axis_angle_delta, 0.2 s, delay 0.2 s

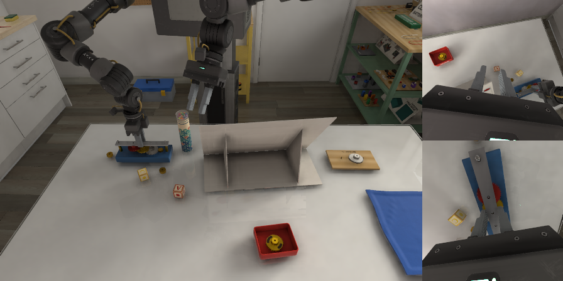R 439 -163 81, 0 0 -100, -98 -22 0, 24. L 540 124 344, 56 -16 -81, -28 -96 0, 29. Base. Camera 1126 356 758, -72 -24 -65, -27 96 -5

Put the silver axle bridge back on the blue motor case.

right position: 0.0 0.0 -0.1; gripper: 3.5
left position: 0.0 0.0 0.0
base: 0.0 0.0 0.0
